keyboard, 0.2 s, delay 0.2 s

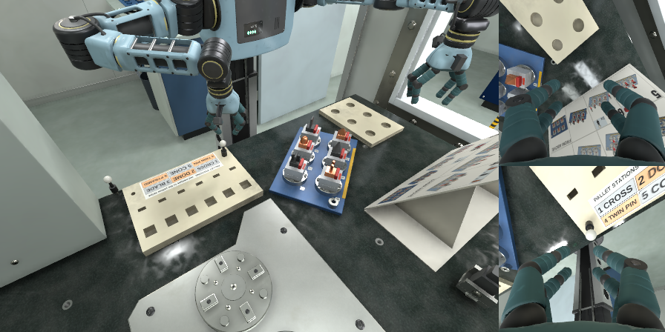R -73 425 584, 2 97 25, -100 0 7, 31, tips 18 -24 131, 19 24 131, -19 24 131, -19 -24 131. L 476 347 597, 0 100 0, 99 0 -11, 60, tips 19 38 131, 19 -38 131, -19 -38 131, -19 38 131. Base. Camera 548, -2 71 70, 100 2 0

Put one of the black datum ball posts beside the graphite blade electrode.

L> d1 x1
